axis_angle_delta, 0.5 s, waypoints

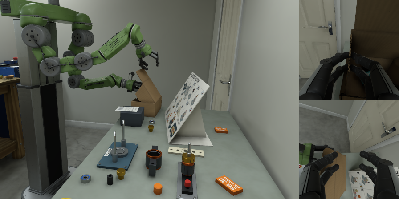R 590 172 292, 25 62 -75, 92 9 38, 54, tips 18 -35 146, 18 35 147, -18 35 147, -18 -35 146. L 555 221 123, 97 16 -17, 17 -99 3, 0, tips 18 8 146, 18 -6 147, -18 -7 146, -18 7 146. Base. Camera 1022 -1122 432, -31 92 -26, 94 33 3

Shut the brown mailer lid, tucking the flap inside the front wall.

right position: -4.4 -0.5 -6.2; rotation: -0.20 0.97 0.13 8.2; gripper: 5.4; thumb: 0.0 0.0 0.0; middle: 0.0 0.0 0.0; ring: 0.0 0.0 0.0
left position: 0.0 0.0 0.0; rotation: -0.74 -0.52 0.44 0.1; thumb: 0.0 -0.9 -0.4; index: 0.0 1.2 -0.6; middle: 0.0 1.4 -0.7; ring: 0.0 -1.2 -0.6
base: 0.0 0.0 0.0
